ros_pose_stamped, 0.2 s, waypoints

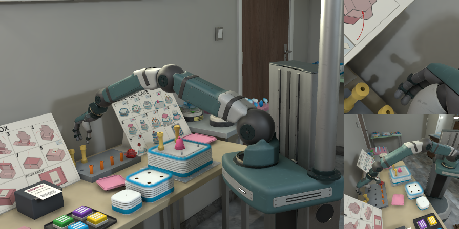R 543 -635 892, 8 -11 -99, 59 -80 13, 35, tips 15 22 124, 24 72 125, 6 72 125. Base. Camera 622 1073 1413, -26 -93 -25, -96 28 -5
pose: {position: {x: 0.5432, y: -0.6347, z: 0.8923}, orientation: {x: 0.948, y: 0.312, z: 0.019, w: 0.063}}
gripper: {position: 0.0350}
thumb: {thumb_x: 0.0147, thumb_y: 0.0218, thumb_z: 0.1245}
index: {index_x: 0.0237, index_y: 0.0721, index_z: 0.1254}
middle: {middle_x: 0.0062, middle_y: 0.0716, middle_z: 0.1253}
base: {forward: 0.0000, left: 0.0000, turn_left: 0.000}

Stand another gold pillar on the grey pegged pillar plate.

pose: {position: {x: 0.5440, y: -0.6363, z: 0.8871}, orientation: {x: 0.950, y: 0.305, z: 0.019, w: 0.066}}
thumb: {thumb_x: 0.0148, thumb_y: 0.0211, thumb_z: 0.1245}
index: {index_x: 0.0237, index_y: 0.0729, index_z: 0.1253}
middle: {middle_x: 0.0062, middle_y: 0.0715, middle_z: 0.1254}
base: {forward: 0.0002, left: 0.0000, turn_left: 0.000}
